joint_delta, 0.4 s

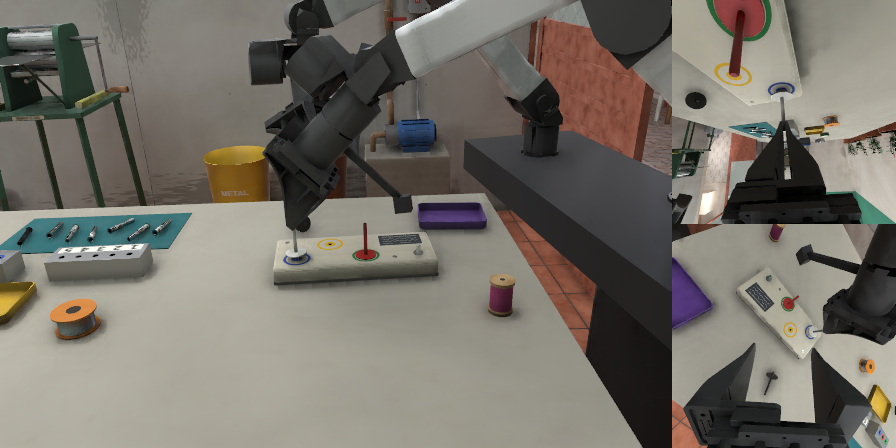R joints 4 41 70 68 52 56, 475 -139 145, -1 62 -78, 78 49 38, 75. L joints 35 46 70 22 103 14, 554 -18 84, 66 -20 -72, 29 96 0, 4. Camera 580 698 388, -11 -91 -40, -99 14 -5

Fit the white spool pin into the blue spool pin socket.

L500505497500500500496
